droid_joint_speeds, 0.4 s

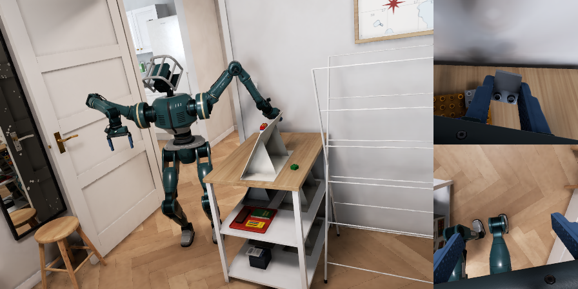R joints -35 132 43 111 -59 78 -135, 409 -255 997, 0 0 -100, 0 -100 0, 110. L joints -2 137 -93 113 67 -29 160, -74 703 895, -52 52 -68, 62 77 11, 30. Torso joints 315. Base. Camera 2115 516 1531, -94 -12 -33, -7 98 -17

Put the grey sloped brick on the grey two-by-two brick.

[0.01, 0.00, 0.00, 0.00, 0.00, 0.00, 0.00, 0.00, 0.50, -0.02, -0.40, -0.27, 1.28, 0.42, -0.89, 1.00, -0.001, 0.000, 0.000, 0.000]
